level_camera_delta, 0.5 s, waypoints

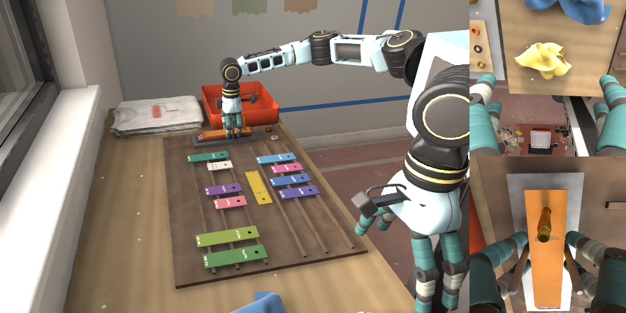R -17 585 1092, 0 100 0, 21 0 -98, 40, tips 19 -29 131, 19 28 131, -19 28 131, -19 -29 131. L 216 362 313, 0 100 0, -25 0 97, 112, tips 19 66 131, 19 -66 131, -19 -66 131, -19 66 131. Base. Camera 1434, -1 54 84, 100 1 0

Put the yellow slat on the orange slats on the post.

R499452500500500500503t500499500i500503500m500503500r500498500 L500500500 B500500500
